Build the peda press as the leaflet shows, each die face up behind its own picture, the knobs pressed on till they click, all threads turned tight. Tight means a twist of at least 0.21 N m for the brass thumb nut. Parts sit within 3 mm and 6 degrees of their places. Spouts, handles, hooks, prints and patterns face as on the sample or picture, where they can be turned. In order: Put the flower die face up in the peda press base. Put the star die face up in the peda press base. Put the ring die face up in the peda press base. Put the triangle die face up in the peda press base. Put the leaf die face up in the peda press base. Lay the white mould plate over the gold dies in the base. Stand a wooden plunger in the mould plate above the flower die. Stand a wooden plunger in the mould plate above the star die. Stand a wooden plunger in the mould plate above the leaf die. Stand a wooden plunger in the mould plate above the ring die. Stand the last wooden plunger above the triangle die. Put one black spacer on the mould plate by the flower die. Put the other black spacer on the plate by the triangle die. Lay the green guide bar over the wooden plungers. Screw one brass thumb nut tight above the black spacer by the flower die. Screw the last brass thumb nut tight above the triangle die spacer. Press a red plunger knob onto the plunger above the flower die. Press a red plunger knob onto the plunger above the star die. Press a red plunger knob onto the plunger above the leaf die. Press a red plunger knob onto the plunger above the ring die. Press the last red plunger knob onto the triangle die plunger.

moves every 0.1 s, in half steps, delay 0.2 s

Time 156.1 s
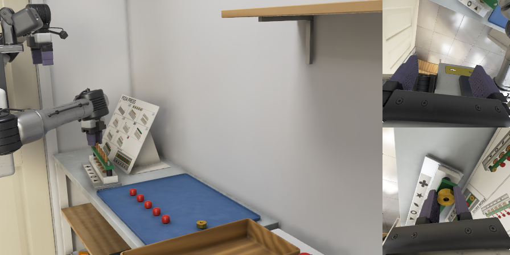C512 R396623735500600500570500571028e413565656 L363532691500600500560500420094e310517745

R500500504500614500500e496490500
R500500504500612500500
R502500504500612500500
R502500504500614500500e494492504
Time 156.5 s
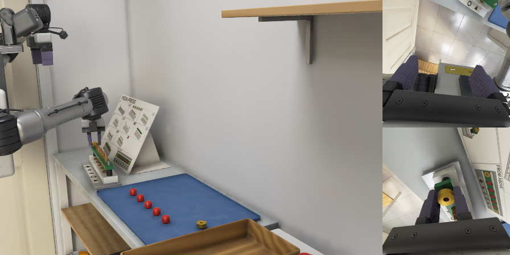C512 R396623735500600500600500496028e413564656 L363532691500600500560500420094e310517745

R502500504500614500500
R502500504500612500500e492486503
R502500504500612500500
R502500504500614498500
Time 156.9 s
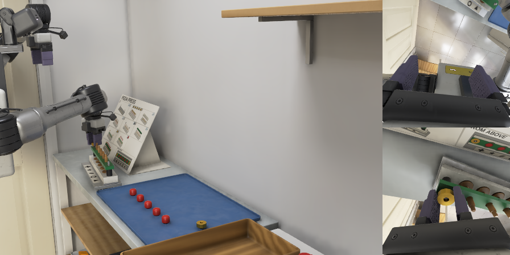C512 R396623735500600500565500424028e412561657 L363532691500600500560500420094e310517745

R504500504500614498500e492490503
R504500502500614500500
R504500502500614498500
R504500502500612498500e492488503
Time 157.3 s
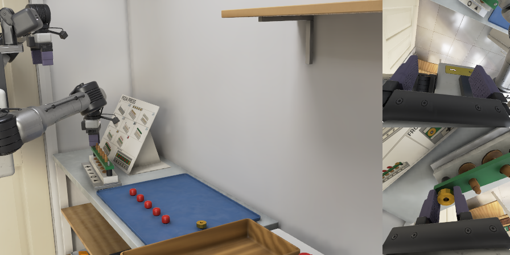C512 R396623735500600500488500401028e411559657 L363532691500600500560500420094e310517745

R502500502500612500500
R502500500500590500500e492486503
R502500500500546500500
hold
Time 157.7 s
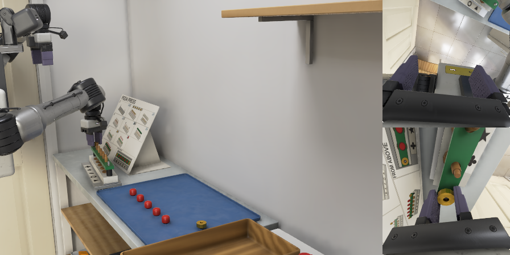C512 R396623736500600500420500440028e409557657 L363532691500600500560500420094e310517745

hold
R502500500500498500510
R502500500500500500508
hold
hold
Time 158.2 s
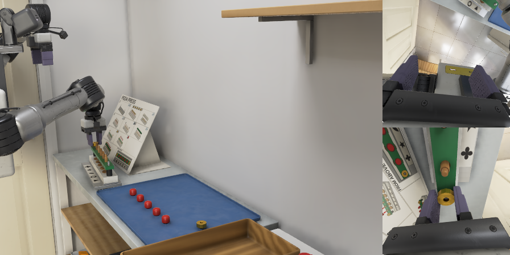C512 R396623736500600500414500450028e409556657 L363532691500600500560500420094e310517745

hold
hold
R498500500500492500500
R500500500500452500500
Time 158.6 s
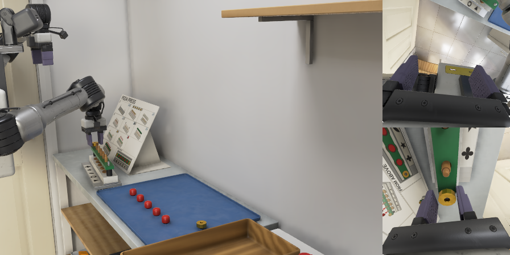C512 R396623736500600500413500450036e409556657 L363532691500600500560500420094e310517745

R500500500500412500500
R500500500500392500500e504510500
R500500500500388500500
R500500500500388500500
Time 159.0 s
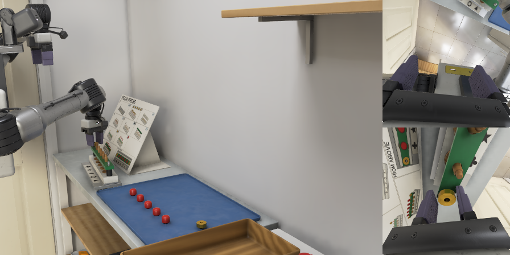C512 R396623736500600500451500413036e410558657 L363532691500600500560500420094e310517745

R500500500500388500500e506514498
R500500500500386500500
R500500500500386500500e502506500
R500502500500388500500
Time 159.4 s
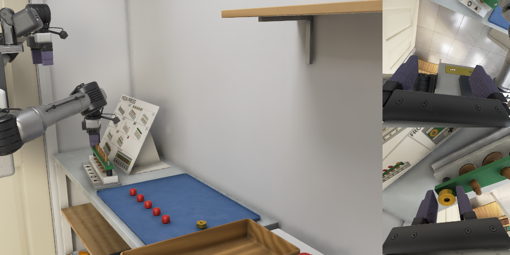C512 R396623736500600500531500405036e412561657 L363532691500600500560500420094e310517745

R500500500500388500500
R500500500500388500500e504512498
R500500500500388500500
R500500500500386500500e502508500
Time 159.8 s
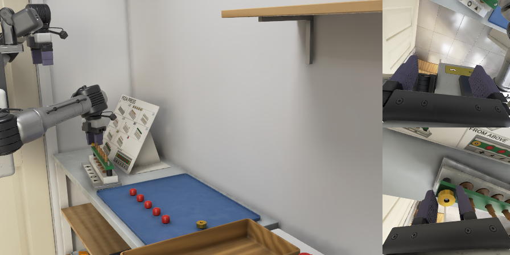C512 R396623736500600500591500458036e412563657 L363532691500600500560500420094e310517745

R500500500500386500500
R500500500500388500500e502504498
R500500500500388500500
R500500500500388500500
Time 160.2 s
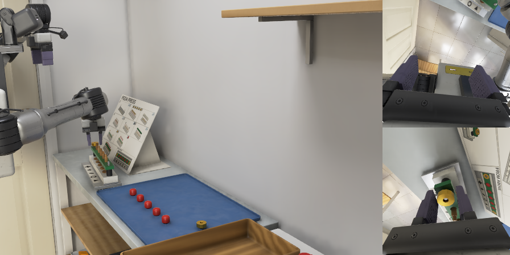C512 R396623735500600500592500539036e413565656 L363532691500600500560500420094e310517745

R500502500500386500500e502506498
R500500500500386500500
R500498500500388500500
R500500500500388500500e500502502
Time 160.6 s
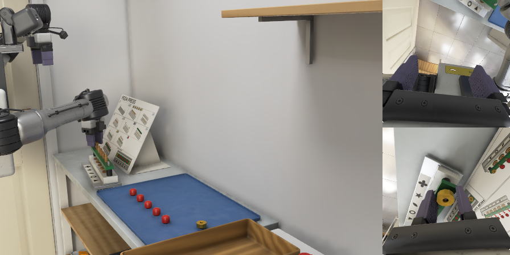C512 R396623735500600500533500594036e413567656 L363532691500600500560500420094e310517745

R500502500500388500500
R500500500500386500500
R500500500500388500500
R500500500500388500500e500504502
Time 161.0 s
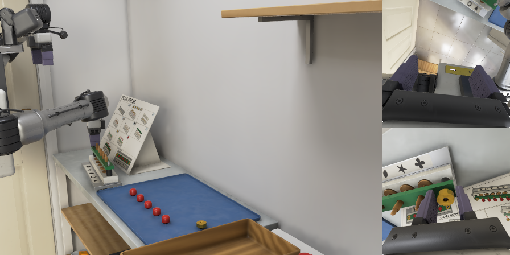C512 R396623735500600500453500588036e414568656 L363532691500600500560500420094e310517745

R500500500500388500500
R500500500500386500500e500498500
R500500500500394500500
R500500500500434500500
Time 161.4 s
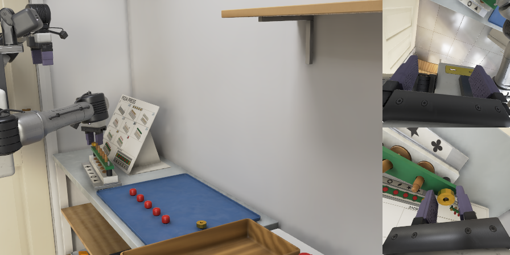C512 R396623735500600500403500525036e414569656 L363532691500600500560500420094e310517745

R500500500500476500500
R500500500500496500500
hold
R500500500500500500464
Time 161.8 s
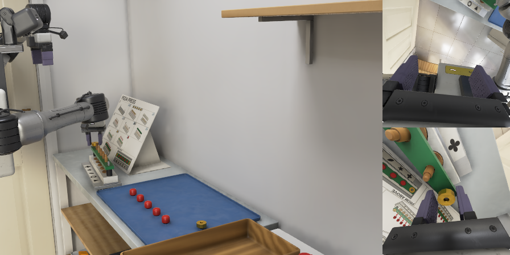C512 R396623736500600500400500496036e414569656 L363532691500600500560500420094e310517745

hold
hold
hold
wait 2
R500500500500508500500
